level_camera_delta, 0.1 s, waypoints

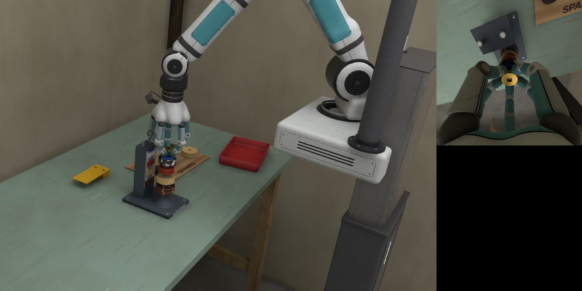R -72 599 1278, 0 100 0, 99 0 -16, 26, tips 0 -20 146, 20 -7 146, 13 17 147, -12 17 146, -20 -6 146. Camera 789, 5 41 91, 99 -12 0

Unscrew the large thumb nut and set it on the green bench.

R500498500499496500486t500499500i501500500m500501500r500501500l499500500
